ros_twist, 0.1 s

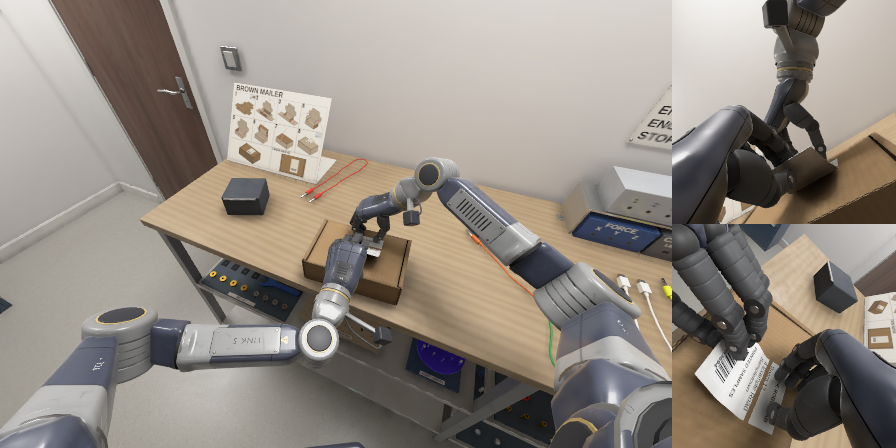R 574 -132 972, 1 2 -100, 41 91 2, 24, tips 15 27 124, 21 66 125, 4 66 125, -12 67 122, -28 69 110. L 503 -102 999, 75 -34 -56, -51 23 -83, 3, tips 14 -39 123, 20 -57 126, 5 -58 125, -12 -52 119, -27 -55 110. Base. Head -5 44. Camera 115 -8 1472, 71 -6 -70, -9 -100 0

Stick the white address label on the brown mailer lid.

right_twist: {linear: {x: 0.000, y: 0.000, z: 0.000}, angular: {x: 0.00, y: 0.00, z: 0.00}}
right_gripper: {position: 0.024}
right_thumb: {thumb_x: 0.000, thumb_y: 0.000, thumb_z: 0.000}
right_index: {index_x: 0.000, index_y: 0.000, index_z: 0.000}
right_middle: {middle_x: 0.000, middle_y: 0.000, middle_z: 0.000}
right_ring: {ring_x: 0.000, ring_y: 0.000, ring_z: 0.000}
right_little: {little_x: 0.000, little_y: 0.000, little_z: 0.000}
left_twist: {linear: {x: 0.000, y: 0.000, z: 0.000}, angular: {x: 0.00, y: 0.00, z: 0.00}}
left_gripper: {position: 0.020}
left_thumb: {thumb_x: 0.004, thumb_y: 0.028, thumb_z: 0.001}
left_index: {index_x: 0.000, index_y: 0.000, index_z: 0.000}
left_middle: {middle_x: 0.000, middle_y: 0.000, middle_z: 0.000}
left_ring: {ring_x: 0.000, ring_y: 0.000, ring_z: 0.000}
left_little: {little_x: 0.000, little_y: 0.000, little_z: 0.000}
cmd_vel: {linear: {x: 0.000, y: 0.000}, angular: {z: 0.00}}
head: {pan: 0.00, tilt: 0.00}
